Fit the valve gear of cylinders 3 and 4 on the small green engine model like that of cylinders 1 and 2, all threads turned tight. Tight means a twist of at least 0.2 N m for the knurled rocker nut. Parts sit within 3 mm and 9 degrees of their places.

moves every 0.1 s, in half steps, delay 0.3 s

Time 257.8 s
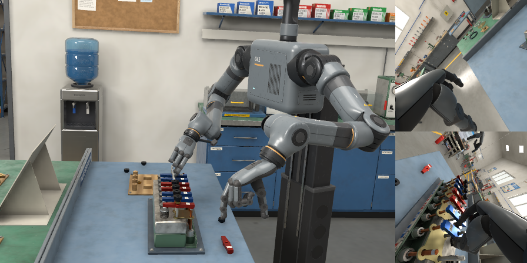C513 R485631673456590493488486402014t516526623i525567625m506544575r487541566e527574785 L532603513503599483598500518054t517503624i528410625m506456575r487459567e624564577

R460466558499524493500 L501520538502538501500t500490500i499511500
R445484578498532490500 L500522540502538501500t500491500i499511500
R439492586498534490500 L499524542501538503500t500492500i500506500
R439492586498534490500 L500524540499536502500t500492500i500504500
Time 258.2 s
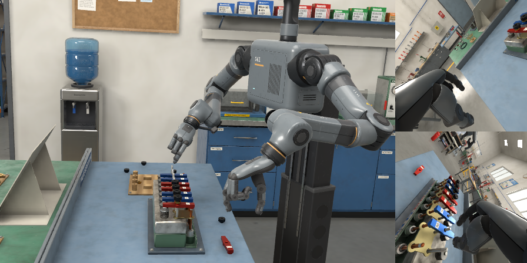C513 R483619678458591496480486403014t516526623i525567625m506544575r487541566e525567789 L532603520498599483600501496036t517492624i526422625m506456575r487459567e626563577

R439492586499534488500 L500524540500536500500t500491500
R440494584501534489500 L500524540502536501500t500498499i500506498
R439494586500534491500 L501526538502538501500t501489497i499514496m500500497r500500497
R438494588500534491500e504452518 L500526540502538501500t500498500i500499500m500499500r500501500
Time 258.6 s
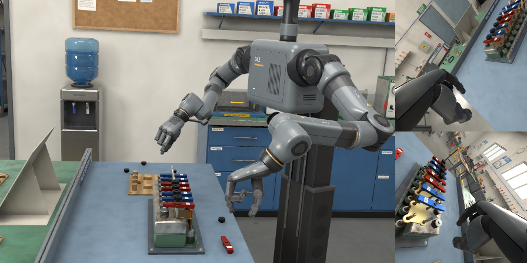C513 R470617697466594504455487411014t517526623i525567625m506544575r487541566e529557797 L532608529493599484595502468022t517481624i526431625m506456575r487459567e627564579

R439492586501534489500e498454513 L498524539502536501500m500500501
R439492586499534488500e498462508 L500524540500536500500r500500501
R439494586498534490500e497468505 L500524540499536502500
R441494582500532491500e492470503 L500526540501538503500
